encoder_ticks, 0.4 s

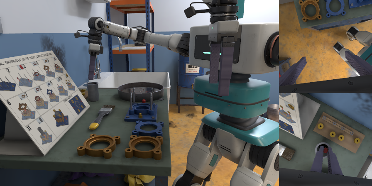R joints 122 76 -109 92 -88 94 32, 463 -493 123, 17 -6 -98, -30 -95 1, 14. L joints 121 46 -87 122 122 -99 39, 320 163 187, 0 0 -100, -64 -77 -1, 128. Torso joints 302. Base. Camera 808 548 331, -50 -82 -27, -85 52 -2
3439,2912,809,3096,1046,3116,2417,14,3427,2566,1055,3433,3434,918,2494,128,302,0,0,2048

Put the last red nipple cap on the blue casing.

3440,2866,826,3258,1086,3118,2624,0,3425,2568,1054,3436,3431,920,2495,128,304,0,0,2048
